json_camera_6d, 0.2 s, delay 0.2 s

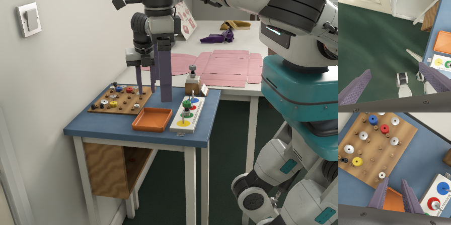R -82 -85 1249, 1 78 63, 98 -13 14, 34. L -14 -66 810, 4 89 45, -12 -44 89, 128. Base. Camera 561, -4 -89 -45
{"right": {"position": [-0.082, -0.085, 1.249], "rotation": [-0.195, -0.615, 0.764, 0.981, -0.131, 0.145], "gripper": 0.034}, "left": {"position": [-0.014, -0.066, 0.810], "rotation": [-0.992, 0.092, -0.088, -0.120, -0.440, 0.890], "gripper": 0.128}, "base": [0.000, 0.000, 0.000]}

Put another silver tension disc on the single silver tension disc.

{"right": {"position": [-0.173, -0.087, 1.273], "rotation": [-0.402, -0.680, 0.614, 0.910, -0.221, 0.351], "gripper": 0.034}, "left": {"position": [-0.014, -0.066, 0.810], "rotation": [-0.992, 0.093, -0.088, -0.120, -0.440, 0.890], "gripper": 0.128}, "base": [0.000, 0.000, 0.000]}
